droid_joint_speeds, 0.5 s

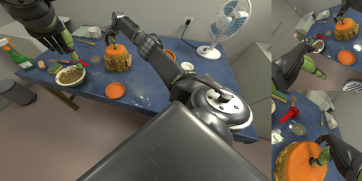R joints 81 21 -48 25 60 -62 -15, 734 -312 945, 0 -1 -100, 98 20 0, 69, tips 15 5 124, 23 88 125, 6 89 125, -10 41 66, -22 39 60. L joints 120 12 -84 101 84 -96 89, 422 -43 1149, 0 0 -100, -100 0 0, 96, tips 15 12 123, 21 -106 124, 4 -106 125, -13 -107 122, -28 -104 102. Torso joints 389. Camera 81 -45 1347, 45 -34 -82, -60 -80 0

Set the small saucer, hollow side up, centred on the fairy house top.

[0.13, 0.01, 0.02, 0.03, -0.03, -0.13, 0.03, 0.28, 0.000, 0.000, 0.000, 0.000, 0.000, 0.000, 0.000, 0.000, 0.000, 0.000, 0.000, 0.000, 0.000, 0.000, 0.000, 0.00, 0.00, 0.00, 0.00, 0.00, 0.00, 0.00, 0.00, 0.000, 0.000, 0.000, 0.000, 0.000, 0.000, 0.000, 0.000, 0.000, 0.000, 0.000, 0.000, 0.000, 0.000, 0.000, 0.000]
